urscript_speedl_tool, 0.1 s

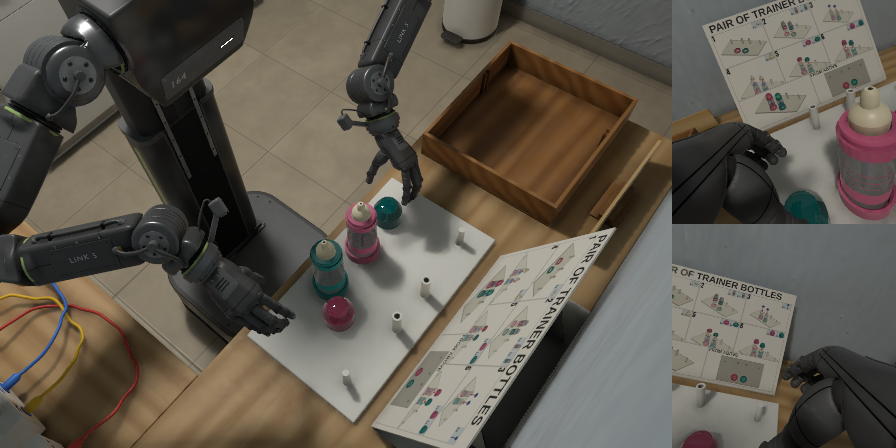R -154 855 392, 46 87 16, 56 -14 -82, 75, tips 12 -5 105, 18 83 106, 3 83 105, -11 84 103, -23 83 88. L 39 961 664, -24 92 -32, -80 0 60, 72, tips 13 3 105, 18 -81 105, 3 -81 105, -11 -82 102, -24 -83 89. Base. Camera 1074, -5 85 52, 100 6 0

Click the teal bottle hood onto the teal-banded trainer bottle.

speedl(in_tool([0.000, 0.000, 0.000, 0.00, 0.00, 0.00]), a=5) # right
rq_move(16) # right
set_thumb([0.000, 0.000, 0.000]) # right
set_index([0.000, 0.000, 0.000]) # right
set_middle([0.000, 0.000, 0.000]) # right
set_ring([0.000, 0.000, 0.000]) # right
set_little([0.000, 0.000, 0.000]) # right
speedl(in_tool([-0.041, 0.006, 0.073, 0.05, 0.02, -0.13]), a=5) # left
rq_move(27) # left
set_thumb([0.000, 0.000, 0.000]) # left
set_index([0.000, 0.000, 0.000]) # left
set_middle([0.000, 0.000, 0.000]) # left
set_ring([0.000, 0.000, 0.000]) # left
set_little([0.000, 0.000, 0.000]) # left
set_base([0.000, 0.000, 0.00])
